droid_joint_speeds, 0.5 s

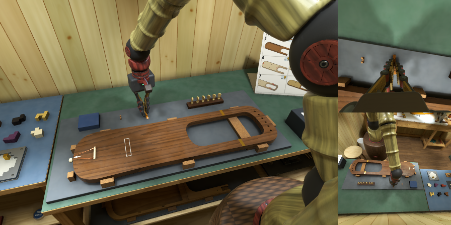R joints -25 30 28 79 0 42 10, 609 276 40, -1 0 -100, 27 -96 0, 6. Torso joints 254. Camera -37 298 622, 72 -14 -68, -19 -98 0

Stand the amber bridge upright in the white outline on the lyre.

[0.00, -0.05, -0.02, 0.02, 0.00, 0.04, 0.01, 1.00, 0.000]
